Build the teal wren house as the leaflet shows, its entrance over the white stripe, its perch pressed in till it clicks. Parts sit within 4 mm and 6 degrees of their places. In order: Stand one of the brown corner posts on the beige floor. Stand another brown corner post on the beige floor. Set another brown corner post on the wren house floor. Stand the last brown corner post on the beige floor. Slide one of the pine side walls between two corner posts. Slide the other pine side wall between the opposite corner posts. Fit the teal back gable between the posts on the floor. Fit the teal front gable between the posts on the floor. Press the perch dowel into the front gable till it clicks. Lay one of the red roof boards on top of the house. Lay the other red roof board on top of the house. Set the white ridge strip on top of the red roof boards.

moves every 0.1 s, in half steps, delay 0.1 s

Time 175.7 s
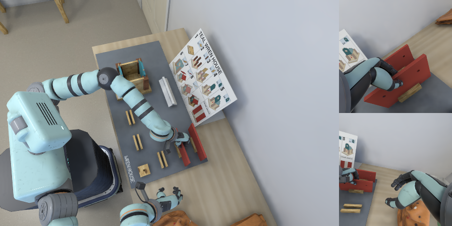C568 R517694253505589545599500489030t512518604i520560605m506561605e453677175 L537735303509597475405501468004t513469604i517453606m503453605e456676356

L486456519494492502500
L473460534491486506500
L463468553486480508500
L456476563482474509500
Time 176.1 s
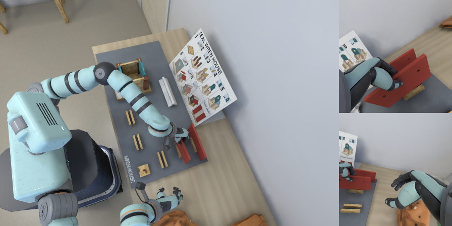C568 R517694253505589545599500489030t512518604i520560605m506561605e453677175 L534727306508596472407497463004t513469604i517453606m503453605e453671360

L455482565482472509500
L455482565483470511500
L456482563481470512500
L455484561481472512500
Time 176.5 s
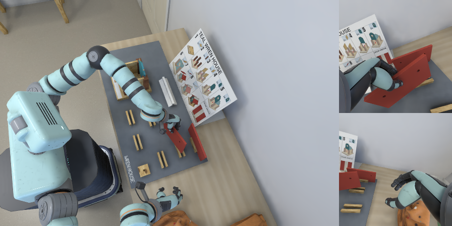C568 R516694253505589545599500489030t512518604i520560605m506561605e453677175 L525723320510592461417486445004t513469604i517453606m503453605e446666375

L456484563481472512500
L458484562481470512500
L457484560481470512500
L456484558480472510500
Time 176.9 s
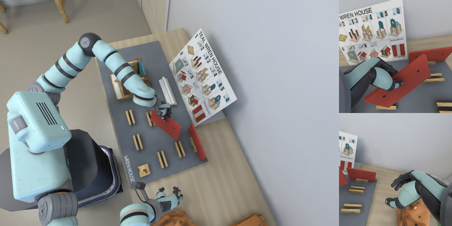C568 R516694253505589545599500489030t512518604i520560605m506561605e453677175 L516719333513586450433470432004t513469604i517453606m503453605e438664387

L456484558480472510500
L458486557481472512500
L458486557481470512500
L458486557481470512500
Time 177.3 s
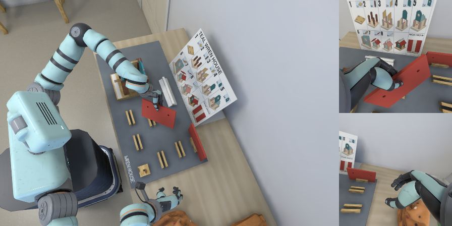C568 R516694253505589545599500489030t512518604i520560605m506561605e453677175 L507716345519578441451455425004t513469604i517453606m503453605e427664398

L456484558481472512500
L456484558481472512500
L456486558481472512500
L457486560480470510500t501483493
